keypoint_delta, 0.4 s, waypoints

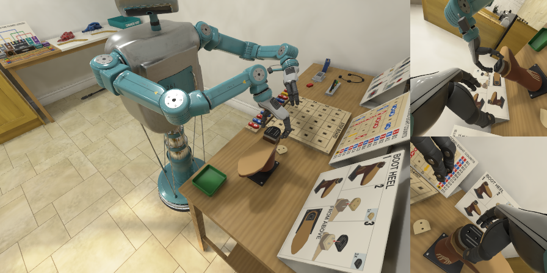R 234 500 538, 0 100 0, 74 0 -67, 68, tips 15 5 124, 21 88 126, 4 88 125. L 342 462 670, 24 85 -47, 31 40 86, 71, tips 15 -4 124, 21 -90 125, 4 -90 125. Base. Camera 730, -4 70 72, 100 6 0

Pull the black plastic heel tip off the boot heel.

R500509500498499504503499496t500500500m500500500 L500500500499497496501501504t500500500i500500500m500500500 B500500500
